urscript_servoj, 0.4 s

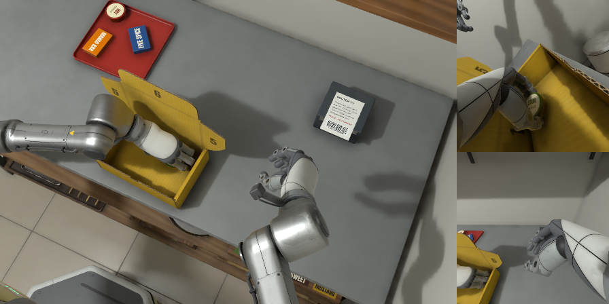R joints 63 111 -75 132 72 -23 81, 552 -394 276, 14 56 -82, 97 -25 -1, 22, tips 15 32 134, 25 70 136, 6 70 135, -11 70 131. L joints 45 17 -56 101 52 -59 -24, 565 -139 23, 23 -14 -96, 8 99 -12, 53, tips 12 -13 134, 25 -82 136, 6 -84 135, -11 -76 132. Torso joints 748. Base. Camera 202 -469 1253, 33 16 -93, 42 -91 -1
servoj([1.0931, 1.9350, -1.3132, 2.3021, 1.2571, -0.3970, 1.4123]) # right
rq_move(201) # right
set_thumb([0.015, 0.032, 0.134]) # right
set_index([0.025, 0.070, 0.136]) # right
set_middle([0.006, 0.070, 0.135]) # right
set_ring([-0.011, 0.070, 0.131]) # right
servoj([0.7852, 0.2979, -0.9722, 1.7665, 0.9093, -1.0381, -0.4195]) # left
rq_move(124) # left
set_thumb([0.012, -0.013, 0.134]) # left
set_index([0.025, -0.082, 0.136]) # left
set_middle([0.006, -0.084, 0.135]) # left
set_ring([-0.011, -0.076, 0.132]) # left
set_torso([0.748])
set_base([0.000, 0.000, 0.0000])

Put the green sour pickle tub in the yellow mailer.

set_thumb([0.016, 0.032, 0.133]) # right
set_index([0.025, 0.070, 0.135]) # right
rq_move(81) # left
set_thumb([0.011, -0.005, 0.134]) # left
set_index([0.025, -0.094, 0.136]) # left
set_middle([0.006, -0.093, 0.136]) # left
set_ring([-0.011, -0.089, 0.132]) # left
set_base([0.000, 0.000, -0.0001])
